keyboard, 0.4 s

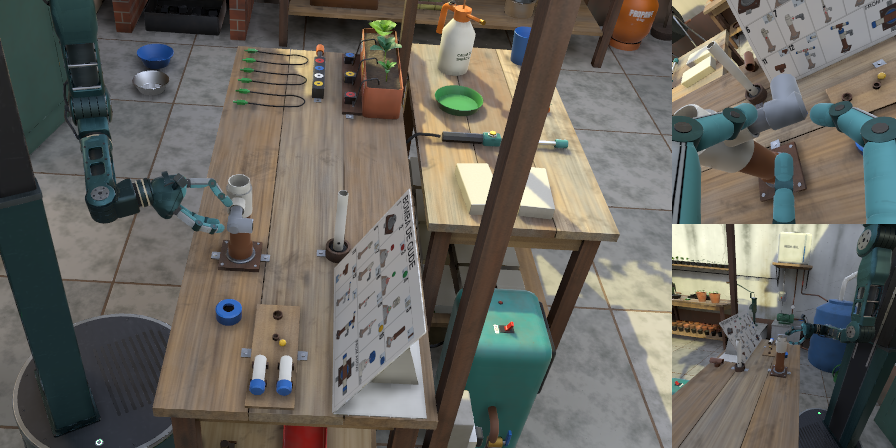R -185 1046 1226, 88 47 1, -38 74 -56, 54, tips 0 -35 153, 30 18 153, -31 18 153. Base. Camera 1253, 5 65 76, 100 -7 0

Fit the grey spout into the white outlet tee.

> f2 s5 i5 e2 l6
